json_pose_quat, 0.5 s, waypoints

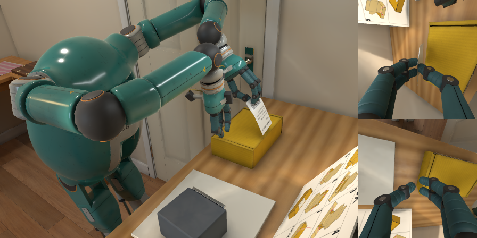R 469 -1 1023, 7 19 -98, -7 98 19, 6, tips 0 -12 146, 12 11 147, -12 11 146. L 523 124 1067, 61 -11 -79, -77 17 -62, 0, tips 0 8 144, 12 -6 146, -12 -5 146. Base. Camera 719 -694 1503, -42 75 -51, 89 44 -9
{"right": {"position": [0.469, -0.001, 1.023], "rotation": [0.041, -0.032, 0.994, 0.097], "gripper": 0.006, "thumb": [0.000, -0.012, 0.146], "index": [0.012, 0.011, 0.147], "middle": [-0.012, 0.011, 0.146]}, "left": {"position": [0.523, 0.124, 1.067], "rotation": [0.213, -0.595, 0.734, -0.246], "gripper": 0.000, "thumb": [0.000, 0.008, 0.144], "index": [0.012, -0.006, 0.146], "middle": [-0.012, -0.005, 0.146]}, "base": [0.000, 0.000, 0.000]}

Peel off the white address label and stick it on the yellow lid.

{"right": {"position": [0.513, 0.048, 1.023], "rotation": [-0.005, 0.072, 0.973, 0.218], "middle": [-0.012, 0.011, 0.147]}, "left": {"position": [0.492, 0.129, 1.032], "rotation": [0.207, -0.576, 0.750, -0.252], "thumb": [0.000, 0.001, 0.142], "index": [0.012, 0.001, 0.142], "middle": [-0.012, 0.003, 0.142]}}
